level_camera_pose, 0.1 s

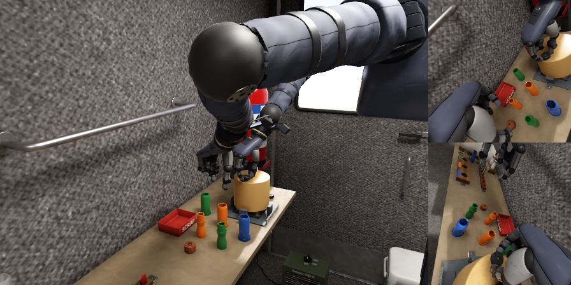R 101 390 956, 1 100 0, -90 0 -43, 11, tips 13 28 124, 15 64 125, 6 44 71, -10 40 63, -21 39 57. L 8 327 770, 0 100 0, 52 0 -86, 29, tips 15 -17 124, 15 -77 125, 6 -44 74, -10 -40 66, -21 -39 60. Base. Camera 1305, 0 27 96, 100 2 0
R525598489501600500410500457011t500500500i500500500m500500500r500500500l500500500 L502582443500600500552500414029t500500500i500500500m500500500r500500500l500500500 B500500500

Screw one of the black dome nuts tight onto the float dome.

R525598489500600500400500495000t505516496i502486495m500500498r500500498l501500498 L502582442500600500552500414029
